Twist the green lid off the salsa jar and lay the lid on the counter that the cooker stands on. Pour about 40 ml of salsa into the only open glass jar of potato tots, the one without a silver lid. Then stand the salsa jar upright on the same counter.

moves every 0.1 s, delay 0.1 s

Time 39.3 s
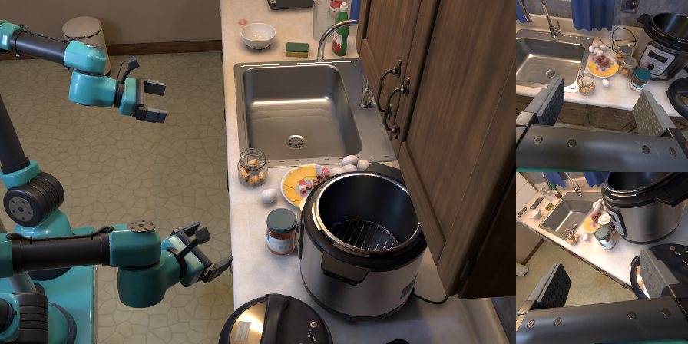C544 R475732432557539572569524432094 L436725545592535517513512402094

hold
R501501502498498500500 L502502498
R502503505496495499500 L505506495500499499500
R505508511491489497500 L512512489500498498500
R508512517486482496500 L518519483500497497500
R511516523481476495500 L524526478500496496500
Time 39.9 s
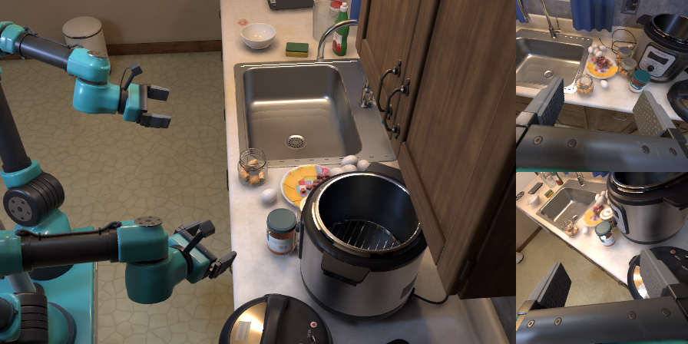C544 R477735436546547575580513442094 L441730541592533519516511402094

R512518525478472494500 L528529474500496495500
R513519526476470494500 L530531472500495494500
R513520526475469494500 L530533471500495494500
R513520526476470494500 L529532472499495494500
R515520526476469494500 L531533471499495494500
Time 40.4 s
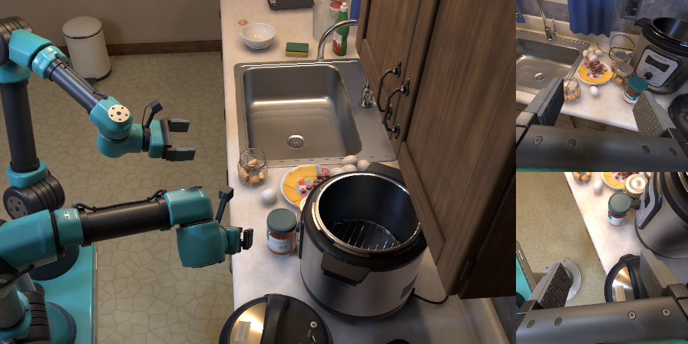C544 R484745450513576564599487494094 L457747526593524527526509404094

R514519525476469493500 L530533471500495494500
R515519524476470493500 L529532472500496495500
R515519524476470493500 L529533472500496495500
R516519524475469494500 L530533472500495494500
R515517521477472494500 L529532472500495494500
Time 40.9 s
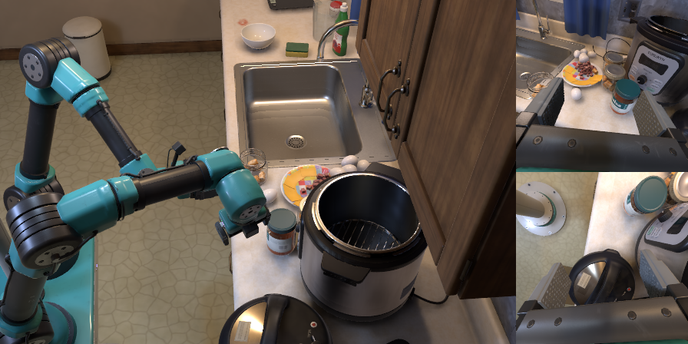C544 R491754462498595531585486551094 L472763513593515534534506406094

R514515520480475494500 L530533472500495495500
R510511515485481496500 L529533472500496495500
R507508510490488497500 L529533473500496495500
R504504504495493498500 L527533477500496495500
R502501502 L524535483500497496500
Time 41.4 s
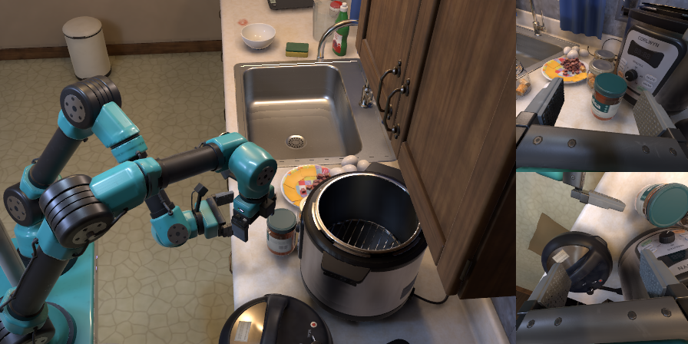C544 R497761470500600501559500581094 L490782497590506543543502410094

L520533490500498498500
R500500500 L515530496500499499500
L510523501
L506515502
L503508502
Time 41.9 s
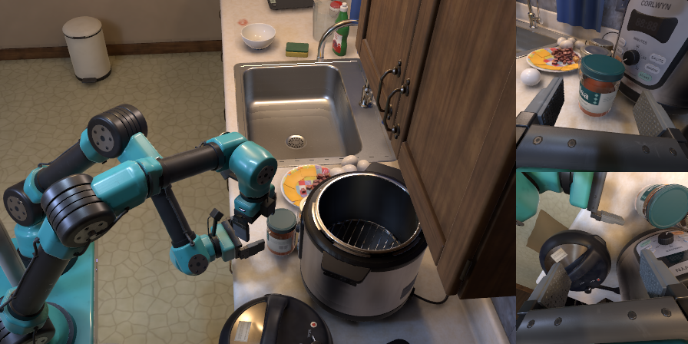C544 R497761470500600500559500581094 L497796495589503545545500411094

hold
L500501500
hold
hold
L502502501
L506505503
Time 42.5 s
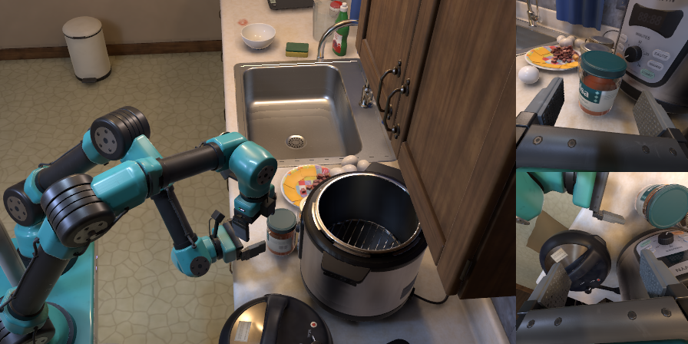C544 R497761470500600501559500581094 L498797495589504545545500411094

L512512506
L518519508
L522522510
L523519511
L523514511
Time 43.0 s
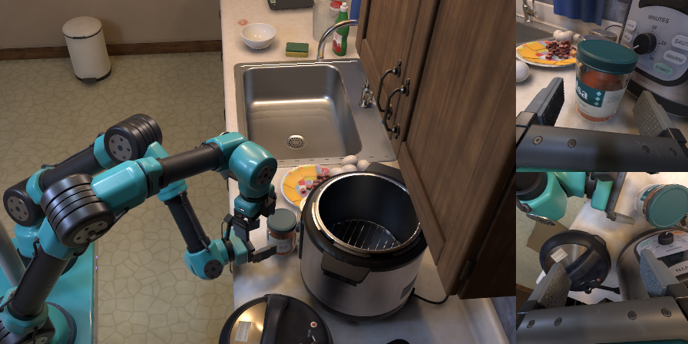C544 R497761470500600501559499581094 L507806500589504545545501411094

L522509511
L519505510
L518503509
L514502507
L509501504
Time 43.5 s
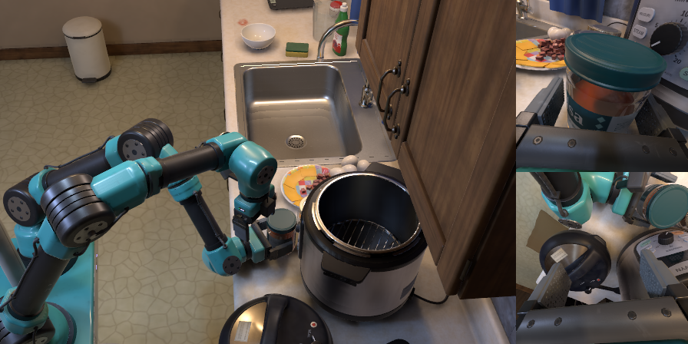C544 R497761470500600501559500581094 L518809506589504545545500411094

L505500502
hold
hold
L500500500500500500460
L500500500500500500460
L500500500500500500460
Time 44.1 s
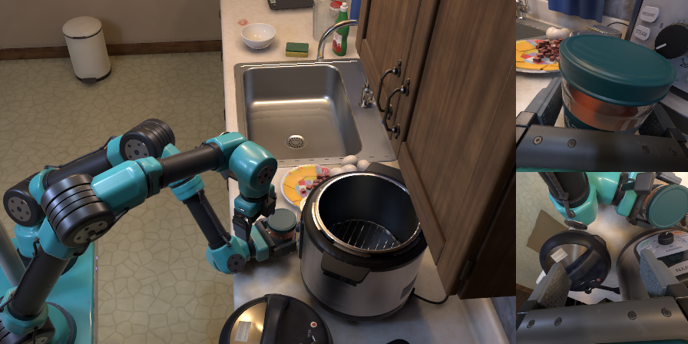C544 R497761470500600501559500581094 L519809506589504545545501411093

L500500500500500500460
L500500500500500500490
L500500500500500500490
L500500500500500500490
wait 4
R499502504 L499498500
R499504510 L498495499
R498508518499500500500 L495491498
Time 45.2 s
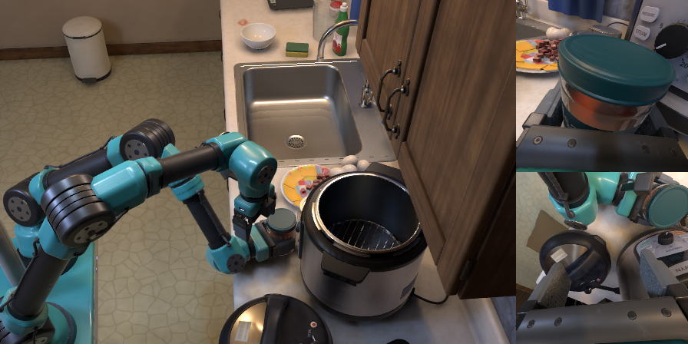C544 R497761472500600501559500581094 L519809506589504545545501411080

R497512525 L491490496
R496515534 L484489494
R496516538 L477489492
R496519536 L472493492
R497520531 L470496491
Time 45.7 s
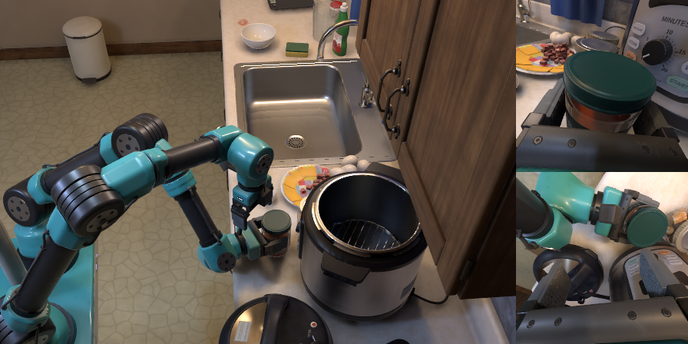C544 R495768488500600499559500581094 L510804503589504545545501411082

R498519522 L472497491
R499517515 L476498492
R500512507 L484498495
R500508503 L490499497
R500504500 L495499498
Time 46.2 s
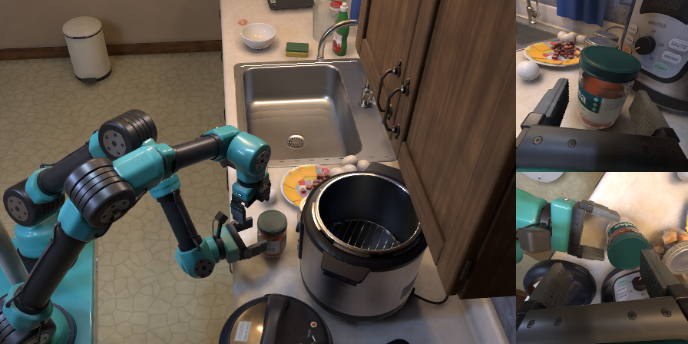C544 R494777497500600500559500581094 L498802499589504545545501411082

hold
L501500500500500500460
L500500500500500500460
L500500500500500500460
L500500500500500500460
